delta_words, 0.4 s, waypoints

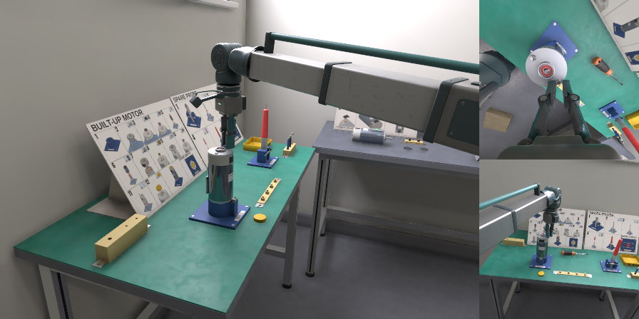R -26 288 910, 0 100 0, -47 0 88, 12. Base. Camera 500, 1 35 94, 100 -2 0

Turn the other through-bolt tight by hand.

R left 7 away 5 ccw 53 open 1
